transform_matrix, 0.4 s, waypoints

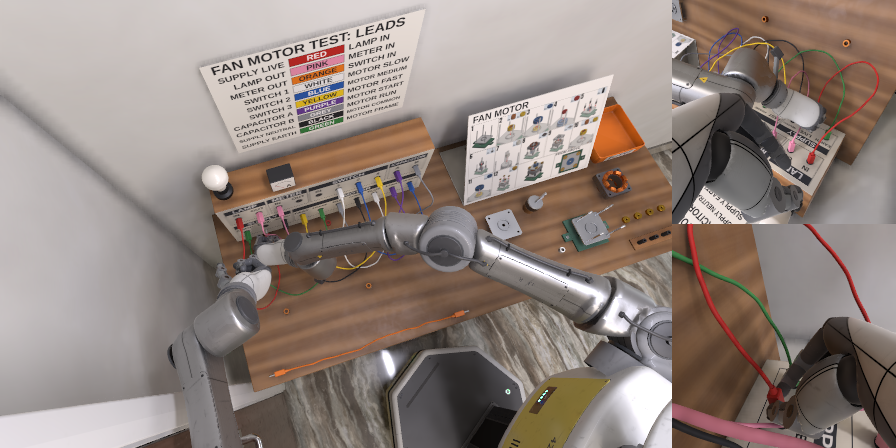R 857 35 65, 63 -39 -67, 53 85 0, 0, tips 17 39 134, 17 63 135, 7 48 67, -11 47 60. L 782 165 346, 86 -3 -51, 41 65 64, 9, tips 16 -32 134, 17 -69 135, 7 -47 80, -11 -44 71. Base. Camera 480 174 1187, 22 -25 -94, -77 -64 -1
right matrix: -0.570 0.529 0.629 0.857 0.354 0.849 -0.393 0.035 -0.741 -0.002 -0.671 0.065; gripper: 0.000; thumb: 0.017 0.039 0.134; index: 0.017 0.063 0.135; middle: 0.007 0.048 0.067; ring: -0.011 0.047 0.060
left matrix: -0.311 0.408 0.858 0.782 0.761 0.648 -0.032 0.165 -0.569 0.643 -0.512 0.346; gripper: 0.009; thumb: 0.016 -0.032 0.134; index: 0.017 -0.069 0.135; middle: 0.007 -0.047 0.080; ring: -0.011 -0.044 0.071
base: 0.000 0.000 0.000

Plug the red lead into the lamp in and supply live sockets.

right matrix: -0.570 0.529 0.629 0.857 0.353 0.849 -0.393 0.034 -0.742 -0.002 -0.670 0.065; thumb: 0.018 0.053 0.129; index: 0.019 0.049 0.130
left matrix: -0.311 0.408 0.858 0.781 0.761 0.649 -0.032 0.165 -0.570 0.643 -0.512 0.346; gripper: 0.010; thumb: 0.015 -0.032 0.134; index: 0.016 -0.069 0.135; ring: -0.011 -0.044 0.072
